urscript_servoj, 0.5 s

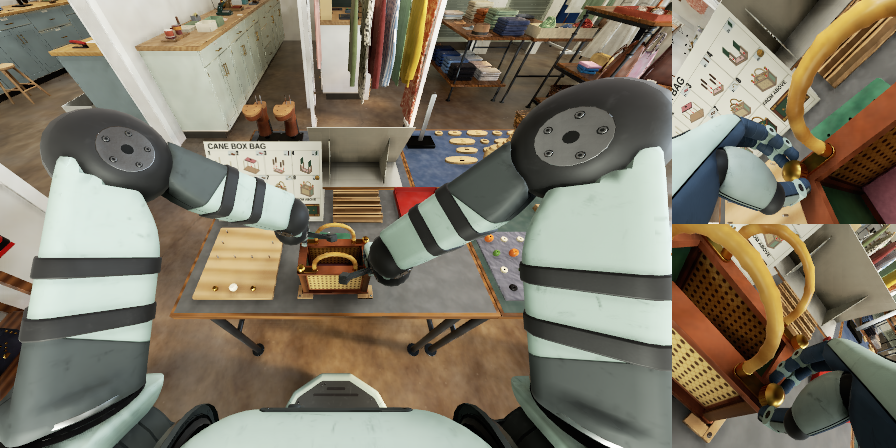R joints 137 0 37 133 41 23 27, 424 -90 145, -1 -1 -100, 100 -1 -1, 20, tips 10 23 104, 20 56 105, 5 55 104, -8 34 50. L joints 129 4 37 112 44 14 18, 514 92 145, 0 0 -100, -99 -15 0, 20, tips 13 -24 104, 20 -55 105, 5 -58 105, -8 -34 49. Torso joints 746. Base. Head 0 50. Camera 132 -1 682, 64 0 -77, 0 -100 0
servoj([2.3863, -0.0013, 0.6498, 2.3149, 0.7229, 0.4068, 0.4730]) # right
rq_move(190) # right
set_thumb([0.010, 0.023, 0.104]) # right
set_index([0.020, 0.056, 0.105]) # right
set_middle([0.005, 0.055, 0.104]) # right
set_ring([-0.008, 0.034, 0.050]) # right
servoj([2.2502, 0.0624, 0.6463, 1.9547, 0.7679, 0.2496, 0.3220]) # left
rq_move(193) # left
set_thumb([0.013, -0.024, 0.104]) # left
set_index([0.020, -0.055, 0.105]) # left
set_middle([0.005, -0.058, 0.105]) # left
set_ring([-0.008, -0.034, 0.049]) # left
set_torso([0.746])
set_base([0.000, 0.000, 0.0000])
set_head([-0.0010, 0.8789])

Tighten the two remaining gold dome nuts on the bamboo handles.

servoj([2.4541, 0.1380, 0.2097, 2.2761, -0.1733, 0.2982, -0.7270]) # right
rq_move(211) # right
set_thumb([0.012, 0.026, 0.104]) # right
set_index([0.020, 0.053, 0.105]) # right
set_middle([0.005, 0.054, 0.105]) # right
set_ring([-0.008, 0.034, 0.055]) # right
servoj([2.1416, -0.1787, 0.7324, 1.6353, 1.1900, -0.1772, 0.9549]) # left
rq_move(233) # left
set_thumb([0.014, -0.035, 0.101]) # left
set_index([0.019, -0.050, 0.104]) # left
set_middle([0.005, -0.051, 0.103]) # left
set_ring([-0.008, -0.034, 0.053]) # left
set_base([0.000, 0.000, -0.0004])
set_head([0.0014, 0.8788])
